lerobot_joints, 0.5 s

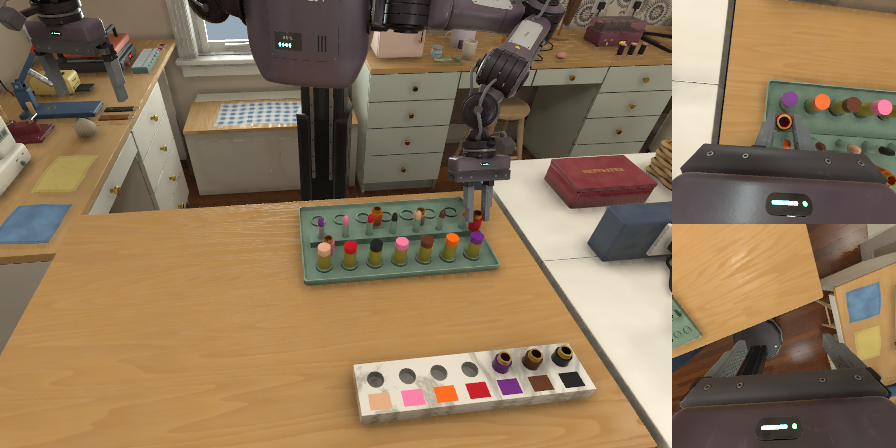R joints -16 140 24 106 -73 45 132, 445 -322 1184, 0 0 -100, 0 -100 0, 110. L joints 108 108 -118 131 -61 -28 -58, 389 421 961, 46 14 -88, 29 -96 1, 23. Torso joints 771. Base. Camera 1072 242 1500, -74 -13 -66, -18 98 1
{"right_j1.pos": -16.5, "right_j2.pos": 140.3, "right_j3.pos": 24.4, "right_j4.pos": 106.1, "right_j5.pos": -72.6, "right_j6.pos": 45.0, "right_j7.pos": 132.0, "right_grip.pos": 100, "left_j1.pos": 107.9, "left_j2.pos": 108.1, "left_j3.pos": -117.8, "left_j4.pos": 130.8, "left_j5.pos": -60.7, "left_j6.pos": -28.4, "left_j7.pos": -57.8, "left_grip.pos": 21, "t1.pos": 770.6, "forward.pos": 0.0, "left.pos": 0.0, "turn_left.pos": 0.0}

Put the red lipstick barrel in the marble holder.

{"right_j1.pos": -16.6, "right_j2.pos": 140.3, "right_j3.pos": 24.4, "right_j4.pos": 106.0, "right_j5.pos": -72.6, "right_j6.pos": 45.0, "right_j7.pos": 132.0, "right_grip.pos": 100, "left_j1.pos": 108.9, "left_j2.pos": 90.9, "left_j3.pos": -108.9, "left_j4.pos": 121.0, "left_j5.pos": -69.7, "left_j6.pos": -20.8, "left_j7.pos": -46.4, "left_grip.pos": 1, "t1.pos": 770.6, "forward.pos": 0.1, "left.pos": -0.2, "turn_left.pos": 0.0}
